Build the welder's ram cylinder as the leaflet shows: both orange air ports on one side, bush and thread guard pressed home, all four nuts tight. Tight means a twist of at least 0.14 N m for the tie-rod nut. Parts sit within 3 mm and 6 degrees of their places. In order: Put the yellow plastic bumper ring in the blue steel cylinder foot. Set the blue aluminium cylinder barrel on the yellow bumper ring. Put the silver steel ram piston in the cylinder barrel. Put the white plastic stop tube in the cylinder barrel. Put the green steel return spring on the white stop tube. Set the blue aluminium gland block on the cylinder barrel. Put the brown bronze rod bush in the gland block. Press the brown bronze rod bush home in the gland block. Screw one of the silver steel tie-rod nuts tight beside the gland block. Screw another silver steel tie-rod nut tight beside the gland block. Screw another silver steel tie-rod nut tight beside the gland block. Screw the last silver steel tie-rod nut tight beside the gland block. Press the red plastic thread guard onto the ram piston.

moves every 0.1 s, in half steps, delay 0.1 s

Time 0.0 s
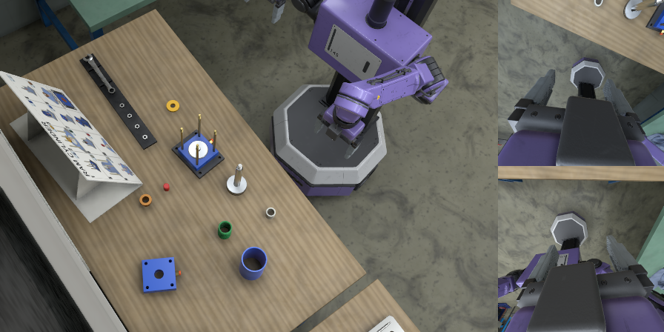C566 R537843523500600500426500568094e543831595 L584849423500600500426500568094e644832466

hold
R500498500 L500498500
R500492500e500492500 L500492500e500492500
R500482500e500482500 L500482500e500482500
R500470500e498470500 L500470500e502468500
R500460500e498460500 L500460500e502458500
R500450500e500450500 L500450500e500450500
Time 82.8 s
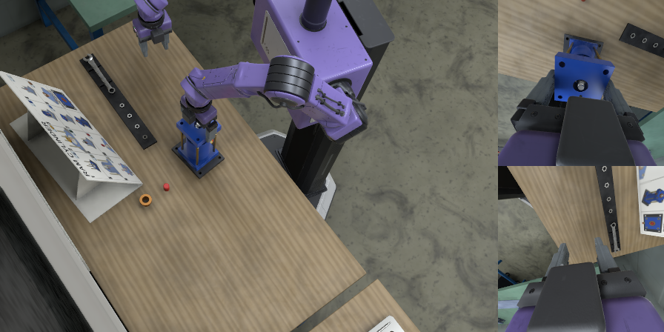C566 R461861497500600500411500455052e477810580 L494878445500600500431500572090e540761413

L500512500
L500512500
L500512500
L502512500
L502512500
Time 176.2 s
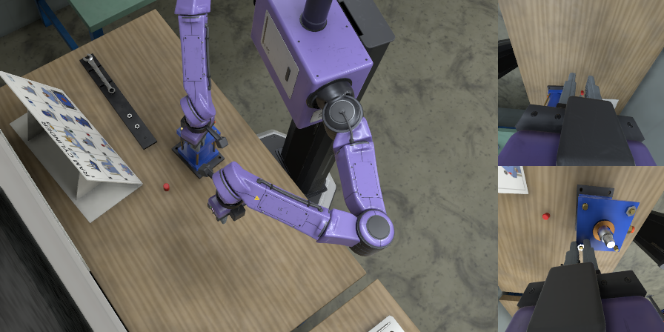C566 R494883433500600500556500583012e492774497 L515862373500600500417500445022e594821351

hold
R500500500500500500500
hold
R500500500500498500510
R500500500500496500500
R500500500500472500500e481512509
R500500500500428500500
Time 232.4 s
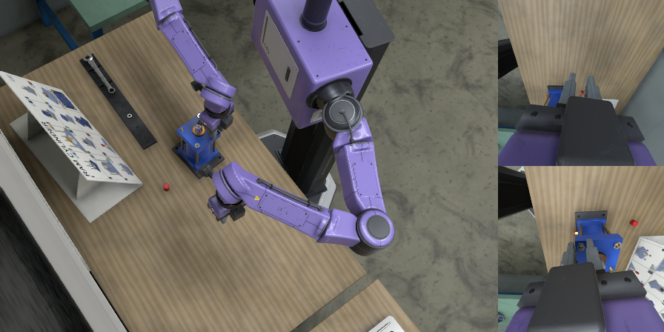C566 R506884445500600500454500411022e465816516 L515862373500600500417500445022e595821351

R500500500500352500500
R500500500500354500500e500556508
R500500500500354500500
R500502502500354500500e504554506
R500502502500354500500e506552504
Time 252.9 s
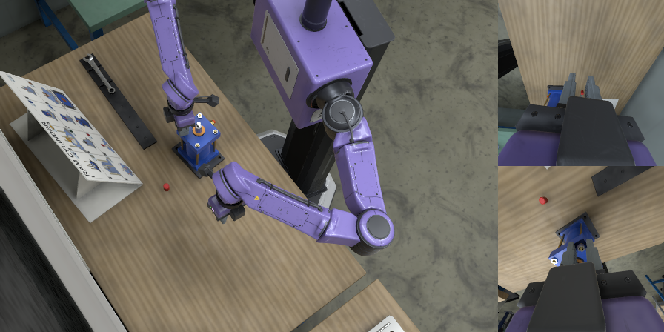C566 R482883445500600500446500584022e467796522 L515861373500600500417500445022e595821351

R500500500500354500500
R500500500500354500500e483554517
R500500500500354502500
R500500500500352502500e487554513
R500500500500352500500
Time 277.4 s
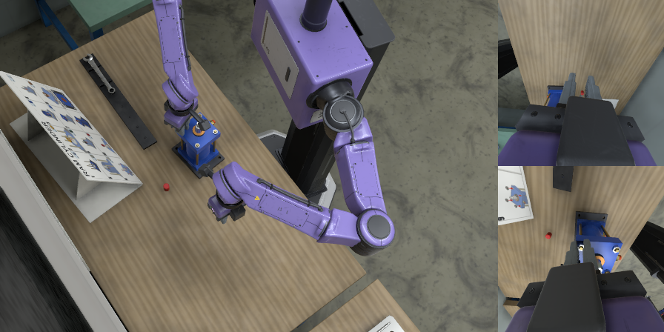C566 R483884445500600500553500585012e474784516 L515862373500600500417500445022e595821351

hold
R500500500500498500510
R500500500500488500500e494508506
R500500500500450500500
R500500500500406500500e473538519
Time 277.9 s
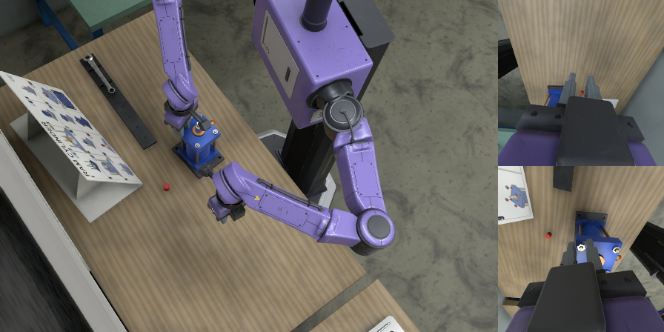C566 R483884445500600500547500588022e473785516 L515862373500600500417500445022e595821351

R500500500500374500500
R498500502500360500500e467558524
R498500502498356500500
R500500500498354500500e475556523
R500500500500352500500e479552517
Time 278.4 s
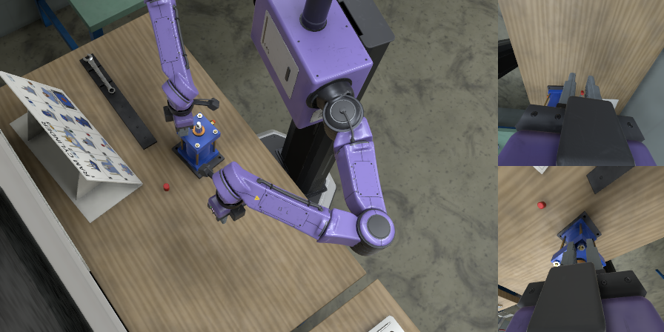C566 R482884445500600500456500590022e467795521 L515862373500600500417500445022e595821351

R500500500500352502500e481554515
R500500500500352502500
R500502500500354500500e485552513
R500502500500354500500
R500500500500354500500e489552509
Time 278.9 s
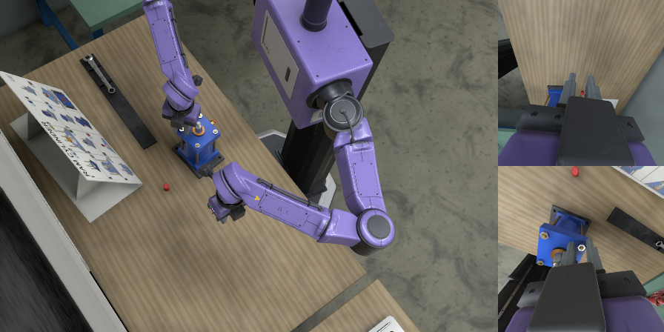C566 R483884445500600500400500507022e464806524 L515861373500600500417500445022e595821351

R500500500500354500500
R500500500500354500500e494548508
R500500500500354502500e493548512
R500500500500352502500 Le498506502
R500500502500352500500
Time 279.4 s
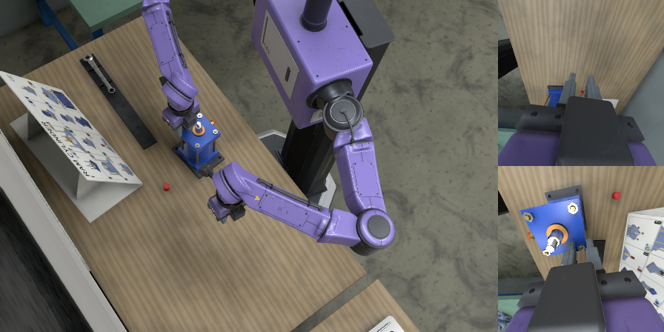C566 R483884445500600500443500418022e463815526 L515861373500600500417500445022e595820351

R500502502500352500500e500548504
R500500500500354500500
R500500500500354500500e502548504
R500500500500354500500
R500500500500354500500e504546504
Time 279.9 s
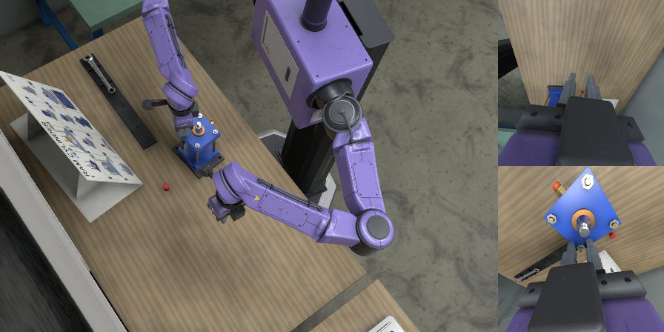C566 R483884445500600500542500409022e463825527 L515862373500600500417500445022e594821351

R500500500498352500500
R500500500498356500500e506544502
R500500500500374500500
R500500502500398502500
R500500500500434502500
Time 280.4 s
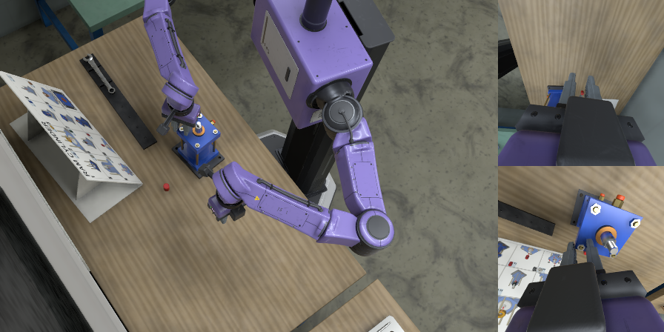C566 R482884445500600500598500481022e464832527 L515862373500600500417500445022e594821351

R500500500500470500478e502510502
R500500500500514500500
R500502500500552500500e498490502
R500502500500590500500
R500502500500618500500e494468502
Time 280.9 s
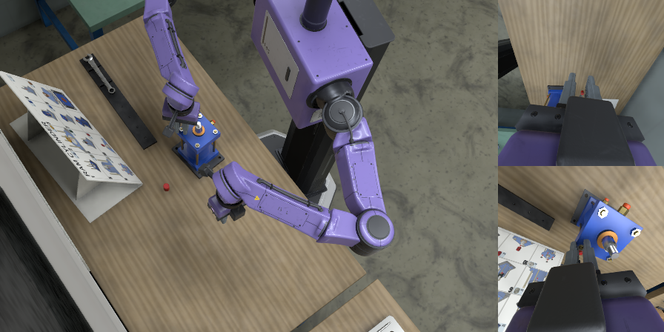C566 R482884445500600500596500472012e464831527 L515861374500600500416500445022e594821351

R500502500500636500500e494462502
R500502500500644500500e496466498
R500502500500646500500
R500502500500646500500e496460500
R502502500500646500500
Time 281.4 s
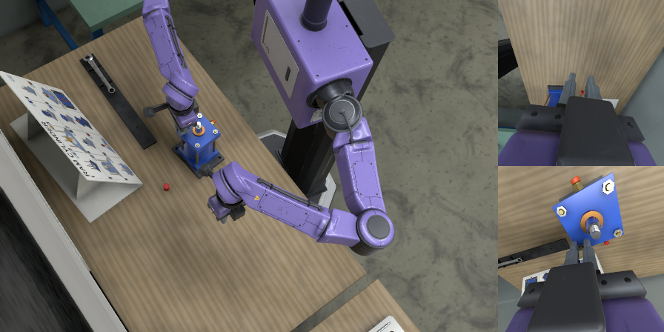C566 R482884445500600500529500404012e463823527 L515862374500600500416500445022e594821351

R502502500500646500500e498462496
R502502500500646498500
R502502500500646498500e502460492
R502502500500646498500
R502502500500646500500e504456492
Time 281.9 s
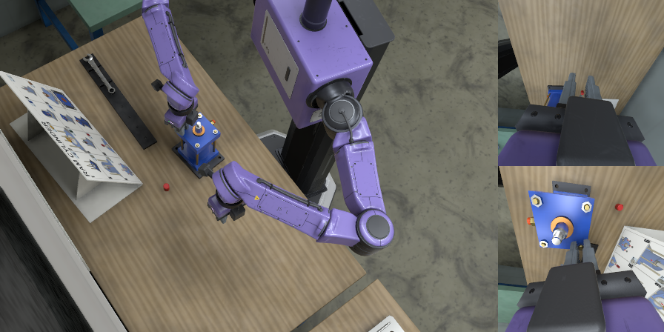C566 R482884446500600500433500426012e463814526 L515862374500600500416500445022e594821351

R500502500500646500500
R500502500500646500500e506460492
R500502500500646500500
R500502500500646500500e511456489
R500502500500646500500
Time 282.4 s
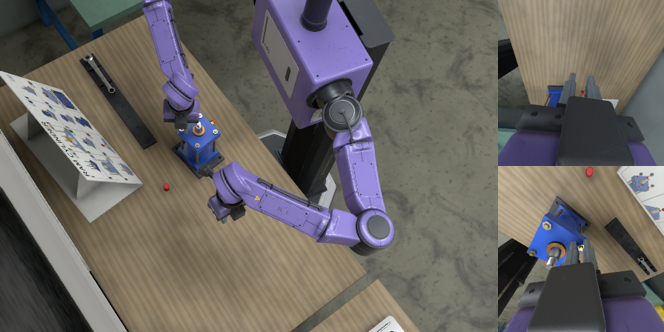C566 R482884446500600500402500519012e464805524 L515862374500600500417500445022e594821351

R500502500500646500500e515452487
R500502500500646500500
R500502500500640500500e517456485
R500502500500600500500
R500502500500556500500
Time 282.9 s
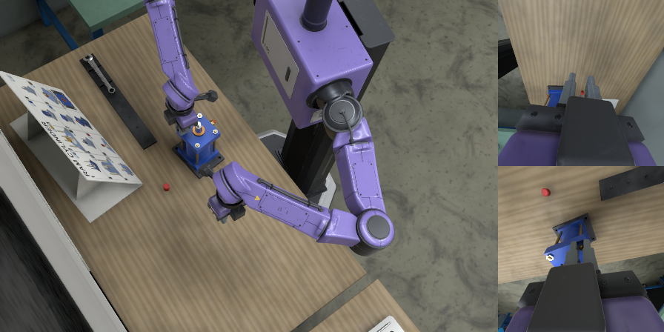C566 R483884446500600500455500589012e467796521 L515861373500600500417500445022e594821351

hold
hold
hold
hold
R500502500500512500500
R500502500500526500500
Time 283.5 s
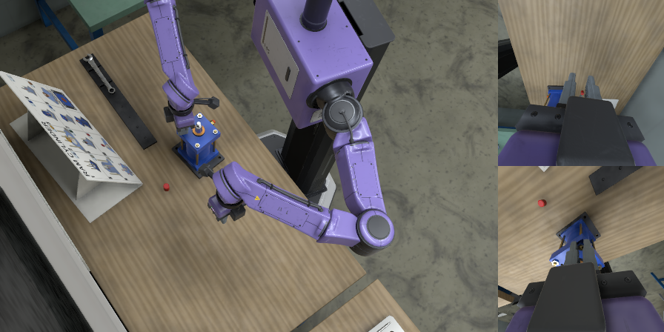C566 R483884446500600500470500595012e468794520 L515862373500600500417500445022e594821351

R500502500500538500500
R500502500500540500500e504492496
R500502500500530500500
hold
hold
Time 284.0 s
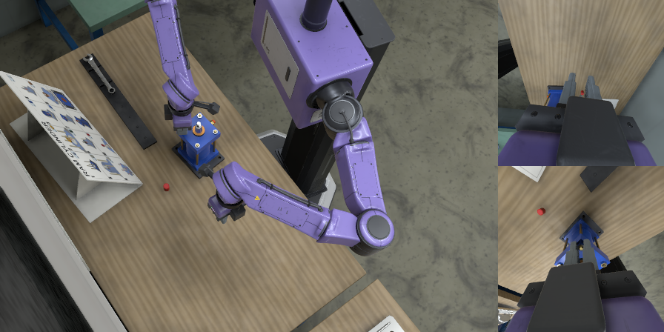C566 R483884446500600500492500600012e469792520 L515862373500600500417500445022e594821351

hold
hold
R500500500
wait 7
R500500500500500500510
hold
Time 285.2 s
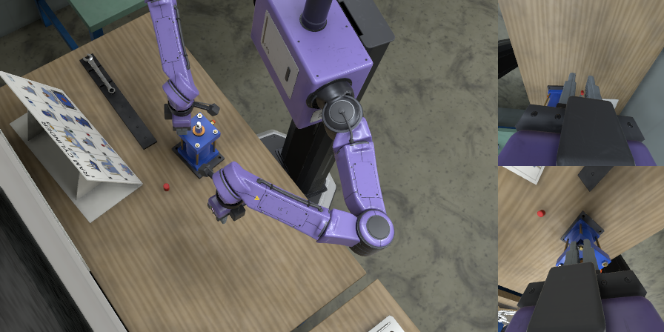C566 R483884446500600500494500600013e469792520 L515862373500600500417500445022e594821351

hold
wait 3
R500478500
R502452502
R508422508e513458527
R517408517500494500500e514454537
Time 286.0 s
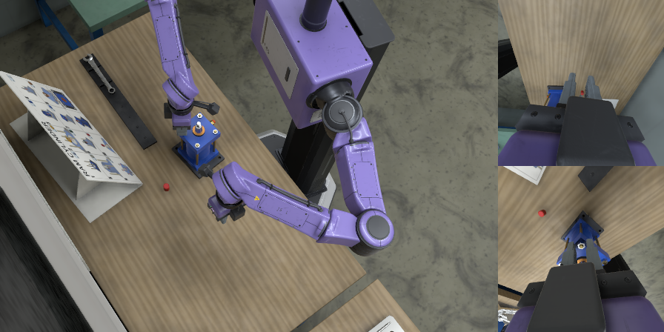C566 R483880446500600500494500600022e470788521 L515862373500600500417500445022e594821351

R523422523500468500500e506472538
R525446525500438500500e496494536
R526472528500412500500e486516531
R528488530502398500500e482528529
R530500530502392500500e478538527
